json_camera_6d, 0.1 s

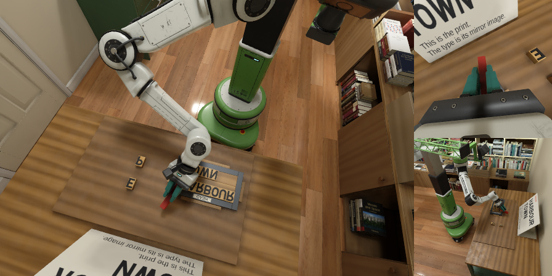R -127 199 667, -46 81 37, -82 -54 19, 19. Base. Camera 794, 6 -41 -91
{"arm": {"position": [-0.127, 0.199, 0.667], "rotation": [-0.354, 0.211, -0.911, -0.817, -0.545, 0.191], "gripper": 0.019}, "base": [0.000, 0.000, 0.000]}

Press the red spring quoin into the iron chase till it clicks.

{"arm": {"position": [-0.116, 0.163, 0.689], "rotation": [-0.254, 0.276, -0.927, -0.904, -0.409, 0.126], "gripper": 0.000}, "base": [0.000, 0.000, 0.000]}
